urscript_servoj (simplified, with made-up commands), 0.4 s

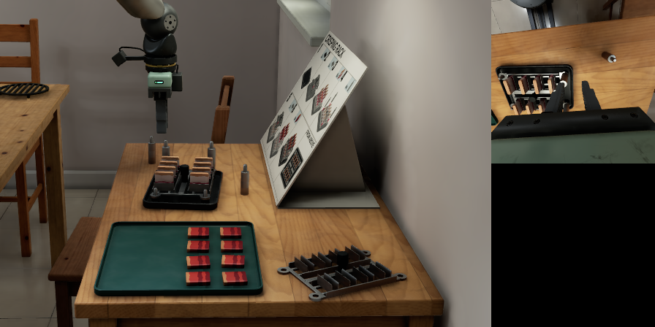R joints -19 39 15 96 -13 46 41, 516 274 114, 1 0 -100, 2 100 0, 30. Torso joints 582. Base. Camera 600 -1338 564, 6 95 -31, 100 -5 2
servoj([-0.3302, 0.6726, 0.2675, 1.6815, -0.2352, 0.8088, 0.7204])
rq_move(186)
set_torso([0.582])
set_base([0.000, 0.000, 0.0000])

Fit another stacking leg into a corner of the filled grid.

servoj([-0.4764, 0.7499, 0.2625, 1.5999, -0.2466, 0.8228, 0.8263])
